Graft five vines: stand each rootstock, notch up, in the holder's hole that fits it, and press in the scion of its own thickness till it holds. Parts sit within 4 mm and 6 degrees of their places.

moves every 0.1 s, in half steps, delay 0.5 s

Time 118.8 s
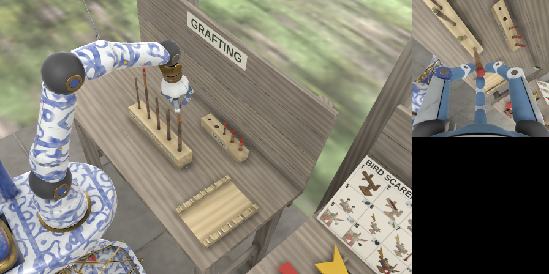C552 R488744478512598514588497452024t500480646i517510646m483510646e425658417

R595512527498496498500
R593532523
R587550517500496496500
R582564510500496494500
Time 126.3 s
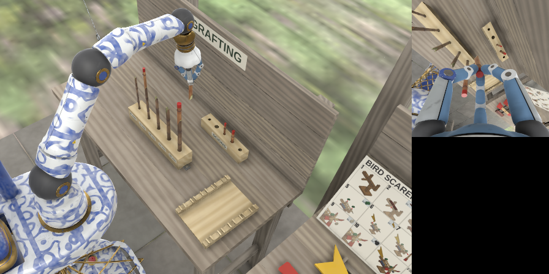C552 R495735502512599510589494454008t500487646i509505646m490506646e435670435

R485502487
hold
hold
hold
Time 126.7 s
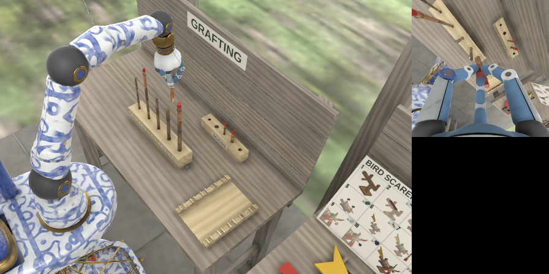C552 R481734495511599511588495453008t500487646i509505646m490506646e425661426

hold
hold
hold
R498510498
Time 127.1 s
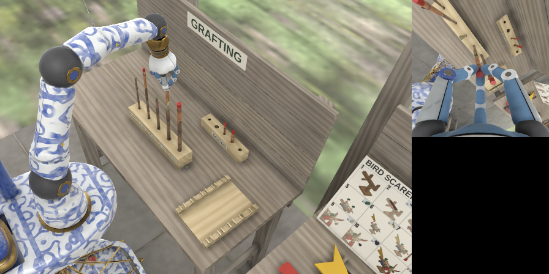C552 R478735492511599510588495453008t500487646i509505646m489506646e422659423

R498520496
R498522496502500500500
R500520498
R500518500
R500520500
R498520500
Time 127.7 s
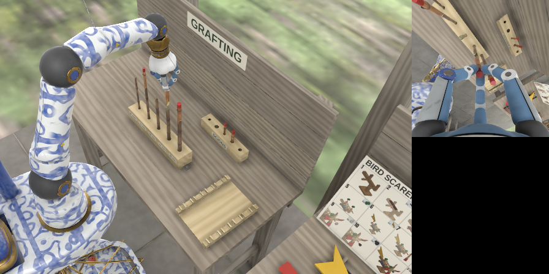C552 R478736492511599510588495453008t500487646i509505646m489506646e422659423

R500518500
R500518500
R500518498
R500514498
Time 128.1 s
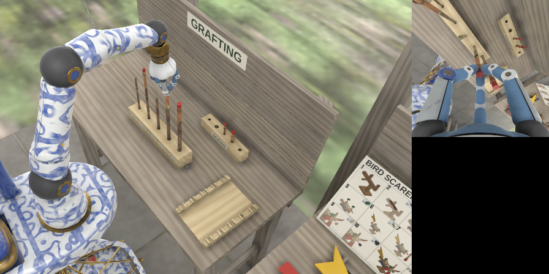C552 R477740492510599511588496453008t500487646i509505646m489506646e422659423

hold
hold
R500500502
R500488502
